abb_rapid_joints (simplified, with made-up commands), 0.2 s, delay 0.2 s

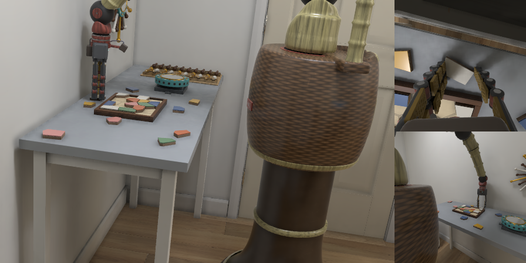R joints 22 55 22 64 0 39 -23, 692 -260 27, 0 0 -100, 2 -100 0, 51. Torso joints 309. Base. Camera 601 1467 457, -15 -94 -30, -99 13 10
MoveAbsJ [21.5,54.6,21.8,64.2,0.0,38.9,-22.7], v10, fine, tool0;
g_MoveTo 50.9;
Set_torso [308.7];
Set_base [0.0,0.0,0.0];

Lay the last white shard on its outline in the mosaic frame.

MoveAbsJ [21.5,53.0,21.7,65.1,0.1,39.7,-22.7], v80, fine, tool0;
g_MoveTo 47.2;
Set_base [0.0,0.2,0.0];
